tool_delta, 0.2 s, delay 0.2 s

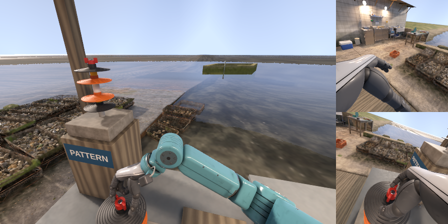R -132 400 268, -22 91 -35, -85 0 53, 39, tips 15 9 124, 16 82 126, 7 44 74. L -498 190 113, -54 70 47, 65 0 76, 96, tips 15 12 123, 21 -106 124, 4 -106 125. Base. Head -16 23. Camera 739, 0 39 92, 100 0 0

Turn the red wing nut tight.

R470479487502500496502t499500500i498505499m500500499 L500500500500500500500 B500500500 E501500
